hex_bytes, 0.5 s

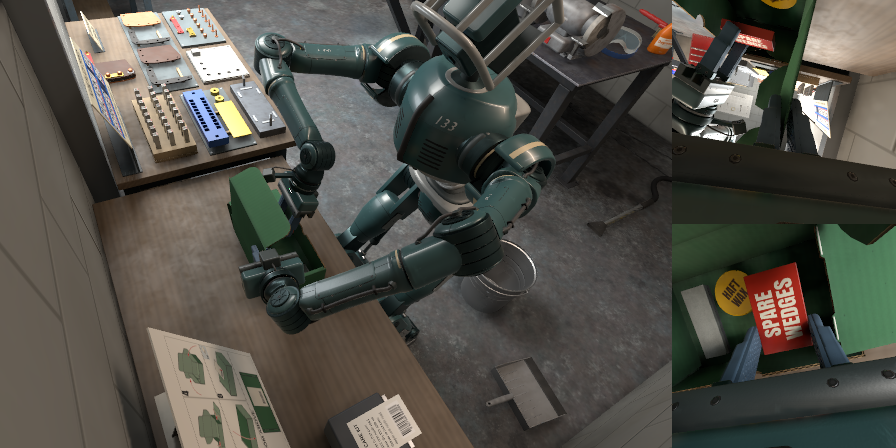R -26 797 651, -31 94 -17, -43 1 90, 51. L -64 711 503, -33 42 84, -93 2 -38, 8. Base. Camera 1647, 10 77 64, 99 -13 0

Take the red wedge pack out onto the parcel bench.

765B30530800800800947800800800800800800FFF800800800
